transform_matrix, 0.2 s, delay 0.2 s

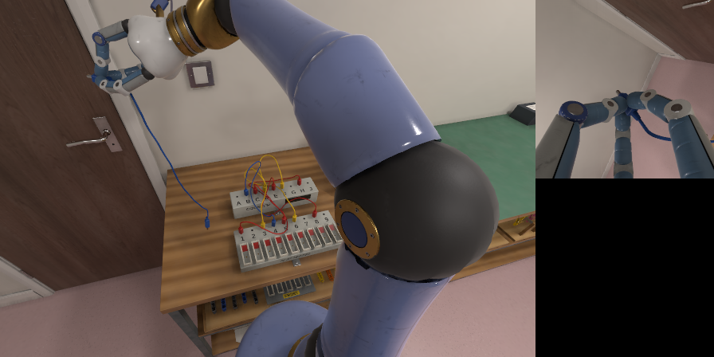R 478 283 1358, 26 88 -38, -11 -37 -92, 3, tips 0 -5 143, 11 5 145, -11 4 145. Base. Head -15 44. Camera 19 130 1509, 70 -19 -69, -26 -97 0
matrix: 0.958 -0.111 0.265 0.478 -0.287 -0.367 0.885 0.283 -0.001 -0.924 -0.383 1.358; gripper: 0.003; thumb: 0.000 -0.005 0.143; index: 0.011 0.005 0.145; middle: -0.011 0.004 0.145
base: 0.000 0.000 0.000
head: -0.263 0.765

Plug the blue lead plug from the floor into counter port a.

matrix: 0.958 -0.111 0.265 0.478 -0.287 -0.367 0.885 0.283 -0.001 -0.923 -0.384 1.358; gripper: 0.018; thumb: -0.001 -0.005 0.143; index: -0.022 -0.003 0.121; middle: 0.024 -0.004 0.119
